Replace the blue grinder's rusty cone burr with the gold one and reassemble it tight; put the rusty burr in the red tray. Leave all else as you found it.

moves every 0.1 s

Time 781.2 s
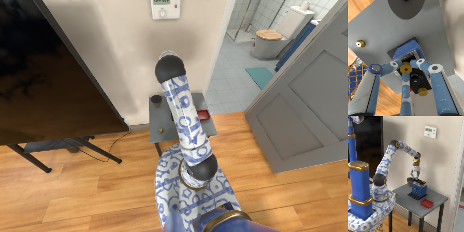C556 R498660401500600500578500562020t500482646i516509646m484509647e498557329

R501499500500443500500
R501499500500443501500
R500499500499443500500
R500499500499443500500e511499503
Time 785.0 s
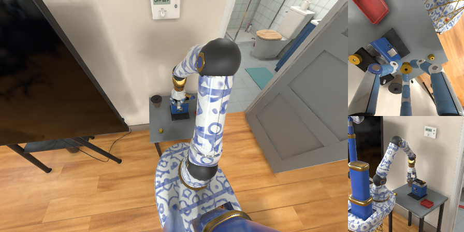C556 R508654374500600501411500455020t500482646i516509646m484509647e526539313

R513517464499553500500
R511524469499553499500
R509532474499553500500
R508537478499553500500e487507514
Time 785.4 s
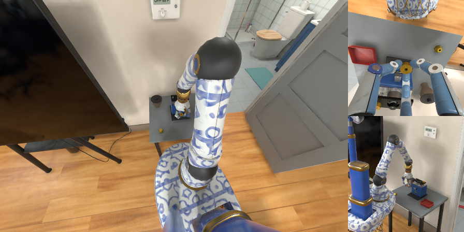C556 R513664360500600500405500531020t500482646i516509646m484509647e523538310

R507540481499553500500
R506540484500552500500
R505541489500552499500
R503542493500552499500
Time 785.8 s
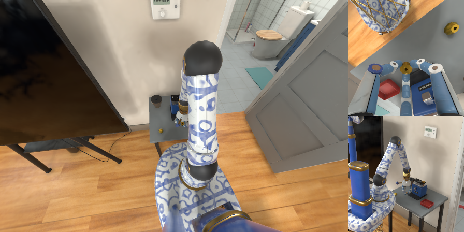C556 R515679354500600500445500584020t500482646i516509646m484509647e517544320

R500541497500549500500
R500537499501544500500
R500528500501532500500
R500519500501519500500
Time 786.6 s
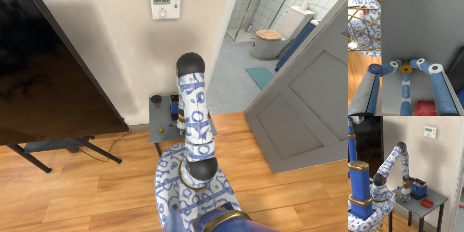C556 R516702353500600499522501598020t500482646i516509646m484509647e514559336

hold
hold
Rt500508496i491496496m511493494
Rt500503499i497499499m504498498
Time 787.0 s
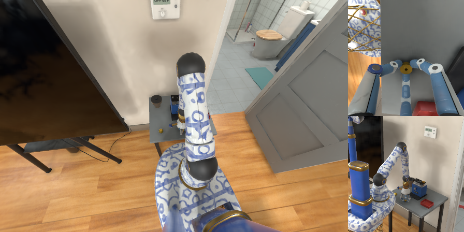C556 R516702353500600500522500598021t500482646i516509646m484509647e514559336

Rt500499500i501500500m499500500
Rt500499500i501500500m499501500
Rt500498500i501501500m499501500
Rt500498500i502501500m498501500
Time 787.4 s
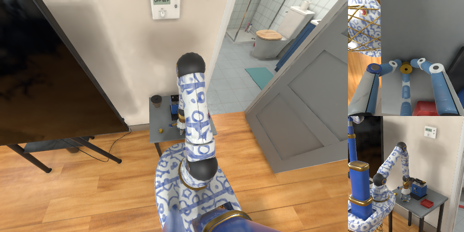C556 R516702353500600500522500598024t500480647i518510646m483510647e514559336

Rt500494500i505503500m494503500
Rt500491500i508505500m490505499
Ri506504500m492504500
Rm496502500
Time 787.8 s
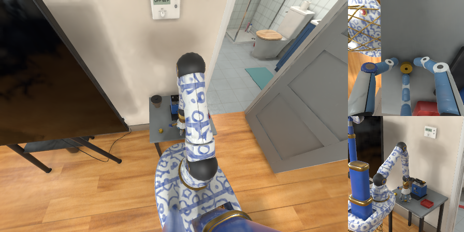C556 R516702353500600500522500598041t500472647i524514646m475514646e514559336

Rt500498500
hold
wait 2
R500494500
R500487500501501500500t500502500i498499500m502499500
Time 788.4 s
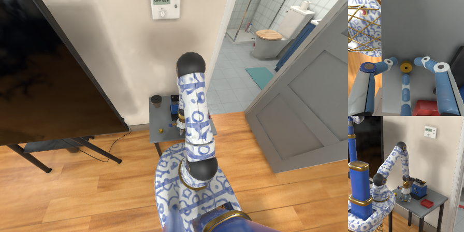C556 R516700353500600500522500598043t500470647i526515646m474515647e514558335

R500482500501506500500t500504499i496498499m505498499
R500479500500513500500t500502500i498499500m502499500
R500471500499525500500t500503499i496498499m505497499
R500463500499537500500t500500501i501500500m499500500
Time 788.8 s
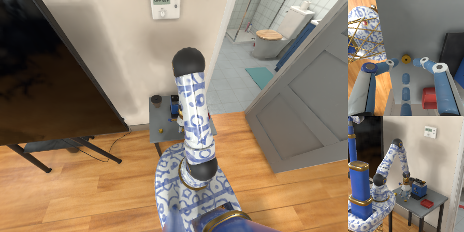C556 R516691353500600500540500591037t500473646i523513646m477513646e511551327

R500457504500546500500
R501454509500550500500i502501501
R502454515500552500500
R503456520499552500500
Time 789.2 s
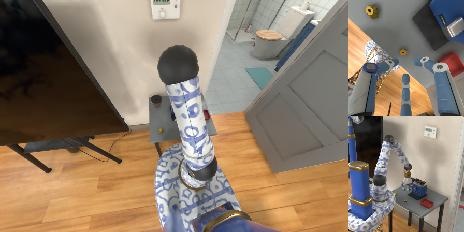C556 R516670358499600501594501535039t500473647i524514647m476514646e503542312

R504459524499552499500
R505462528499552499500
R506470535499552499500
R507479541499552499500
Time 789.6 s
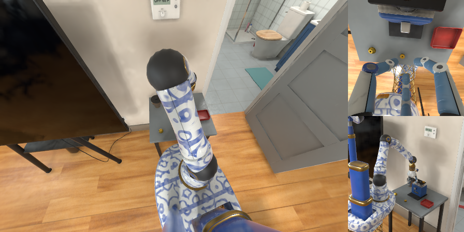C556 R518655370499600500592501461039t500473647i524514647m476514646e497543308

R508486546500552499500
R508489548501552499500
R509490549500551499500e483535535
R509492549500551500500
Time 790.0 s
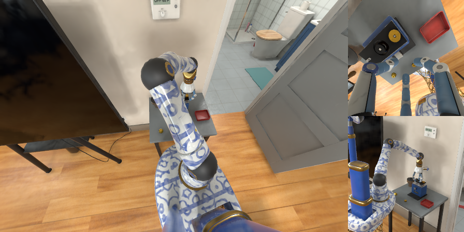C556 R522650390500600499541499409039t500473647i524514647m476514646e489555321

R508496545501550500500
R507500538501547499500
R504505524501536500500
R503509512501523500500
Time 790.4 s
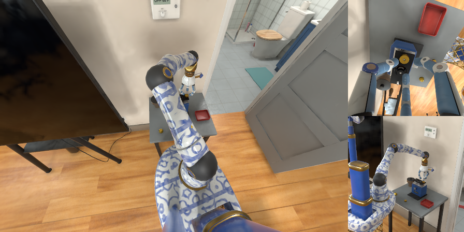C556 R524651403500600499482499402039t500473647i524514647m476514646e488568332

R502507504501512500500
hold
hold
hold
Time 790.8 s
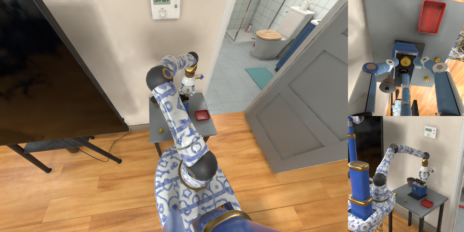C556 R524653404500600500475500403039t500473647i524514647m476514646e488569334

hold
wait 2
R500504500500509500500
R499508501500516500500
R499512501500514500500
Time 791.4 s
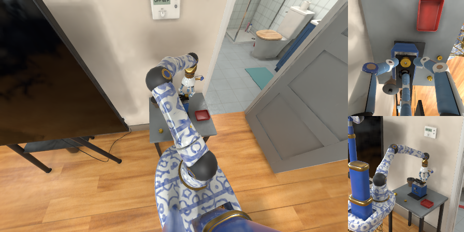C556 R524654404500600500467500405039t500473647i524514647m476514646e487571334

R500514500500508500500
R501512500
R500509500500501500500t500504500i497499500m502499501
Rt500506500i495497500m504498501
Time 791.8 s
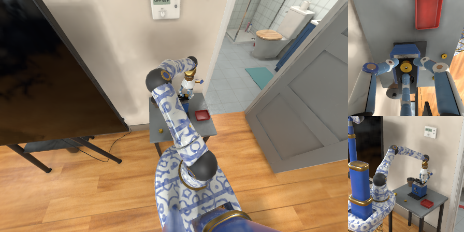C556 R524659404500600500458500409039t500473647i524514647m476514646e486573336

Rt500506500m504498500
Rt500506500i495497500m505497500
Rt500506500i495497500m506497500
Rt500506500i495497500m505497500
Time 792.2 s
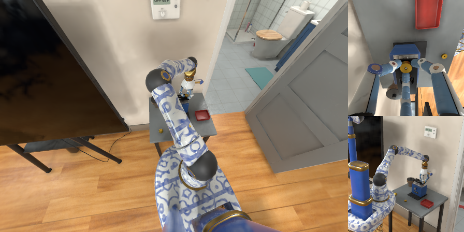C556 R524660404500600500458500409025t500481647i518510647m481511647e486573336

Rt500501499i495497499m505497499
Rt500505498i496498498m505497498
Rt500511495i489494494m512493494
Rt500517492i483490490m518490489
Rt500518491i481489488m520489488
Ri481489489
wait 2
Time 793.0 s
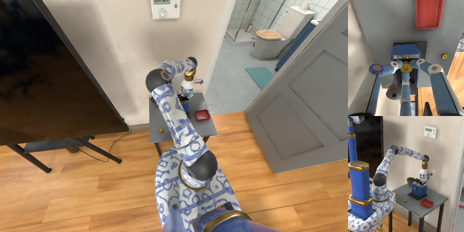C556 R524660404500600500458500409020t500483647i516509646m484509646e486573336

R500499499500477500500
R500499499500454500500e507492499
R500499500500443500500
R500499500500442500500
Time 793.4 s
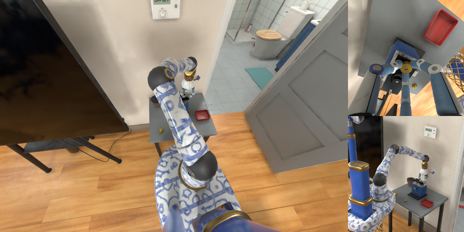C556 R524660404500600500519500402020t500483647i515510646m484508646e489571335

R500499499500442501500t500516492i482487489m520491489
R500499499500443501500
R501499500500443500500
R501499500500443500500e511491499
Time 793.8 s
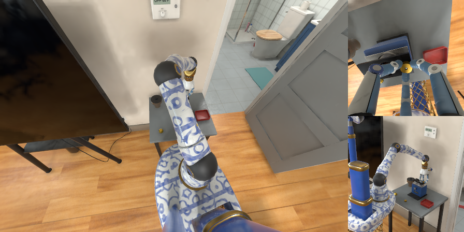C556 R524660404500600500586500449020t500483647i516509646m484508646e495565335

R501499500500443500500
R501500500500443500500
R500499500500443501500
R500499500500443501500
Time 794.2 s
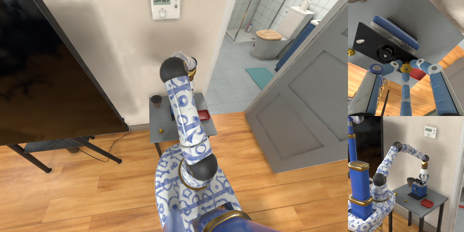C556 R524660404500600500596500529020t500483647i516509646m484509646e500562334

R500500500500443500500
R500500500500443500500
R500499500500443500500
R500500501500443501500
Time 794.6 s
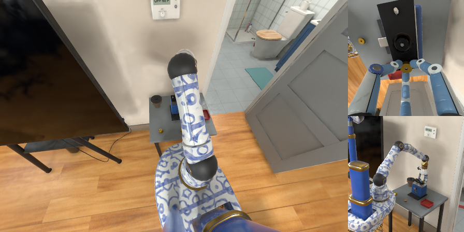C556 R524660404500600500543500590019t500483647i516509646m484509646e507558334

R500500501500443501500i482487489m520492489e513497500
R500500501500443500500
R500500500500443500500
R500499500500443500500
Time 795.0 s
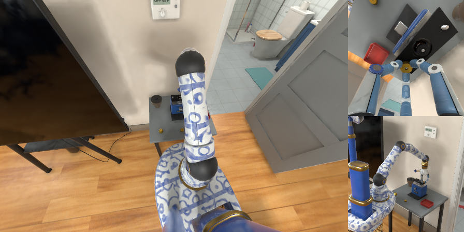C556 R524660404500600500471500596019t500483647i516509646m484509646e513556334

R499500500500443500500
R499500500500443500500
R499500500499443500500
R499500500499443500500
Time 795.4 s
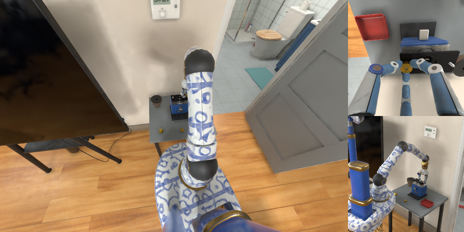C556 R524660404500600500406500534020t500483647i516509646m484509646e520555334

R499500500500443500500
R499500499500443500500
R500500499500443500500
R500500499500443501500
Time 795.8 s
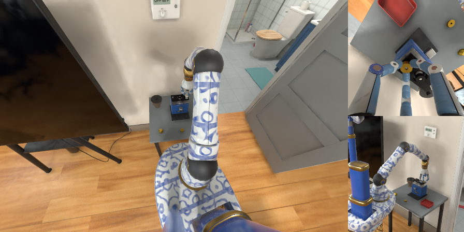C556 R524660404500600500412500453020t500483647i516509646m484509646e527555334

R500500499500443501500e512501500
R500500499500443500500t500512495i485491492m515493493
R500500499500443500500t500504498i495497498m505498498
R500500499499447500500t500499500i501500500m499500500
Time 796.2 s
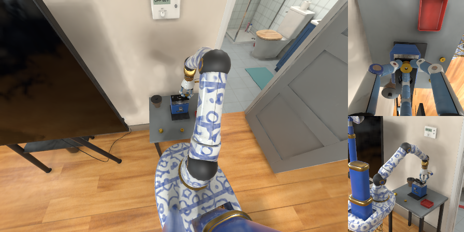C556 R524659404500600500475500403021t500482647i516509647m483509647e532556334

R500500500500466500500t500499500i501500500m499501500e513502501
Rt500499500i502501500m499501500
Rt500498500i502501500m499502500
Rt500494499i505502499m496503499
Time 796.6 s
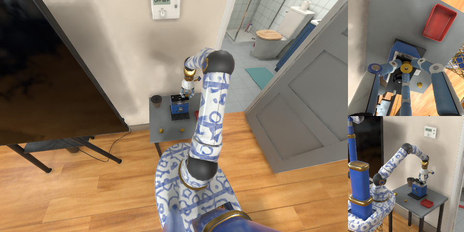C556 R524660404500600500495500400026t500480647i519511647m482511647e535556334

Rt500492499i506503499m494504499
R500500499500503500500i505503500m495503500
R500500499500521500500t500497500
R500500500500542500500
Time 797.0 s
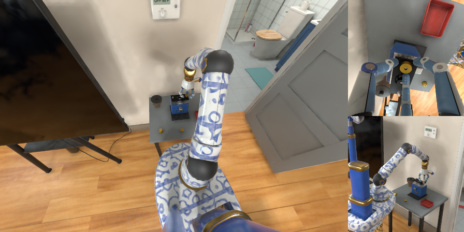C556 R524660404500600500475500403039t500472646i524513647m477514646e535556334

R500500500500554500500
R500499500500557500500
R500499500500557500500
R500500500500557500500
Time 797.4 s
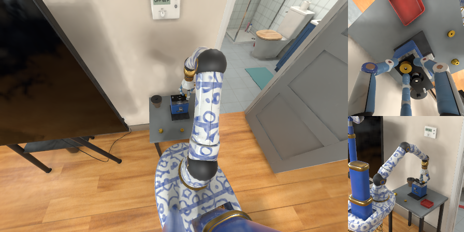C556 R524660404500600500412500453039t500473646i524514647m476514647e529555334

R500500500500557500500
R500500500500557500500
R500499500500557500500
R500500500499557500500
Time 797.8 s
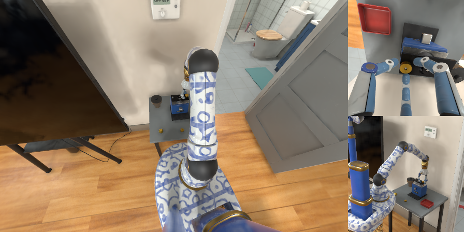C556 R524660404500600500406500534039t500473646i524514647m476514647e523555334

R500500500499557500500
R501500500500557500500
R500500500500557500500
R500500500500557500500e481504500
